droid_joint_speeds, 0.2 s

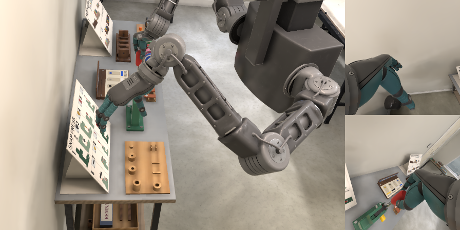R joints 4 120 -32 140 59 -75 138, 311 -493 371, 0 -1 -100, 12 -99 1, 15, tips 15 26 124, 16 68 125, 6 44 74, -10 41 66. L joints 83 28 -48 87 51 -102 40, 633 160 642, 0 0 -100, -100 0 0, 96, tips 15 12 123, 21 -106 124, 4 -106 125, -13 -107 122. Torso joints 547. Base. Camera 911 862 1319, -39 -65 -65, -90 42 12

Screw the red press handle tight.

[0.00, 0.00, 0.00, 0.00, 0.00, 0.00, 0.00, 0.87, 0.001, -0.006, 0.000, 0.000, -0.009, 0.000, 0.000, 0.000, 0.000, 0.000, 0.000, 0.000, 0.00, 0.00, 0.00, 0.00, 0.00, 0.00, 0.00, 0.00, 0.000, 0.000, 0.000, 0.000, 0.000, 0.000, 0.000, 0.000, 0.000, 0.000, 0.000, 0.000, 0.000, 0.000, 0.000, 0.00]
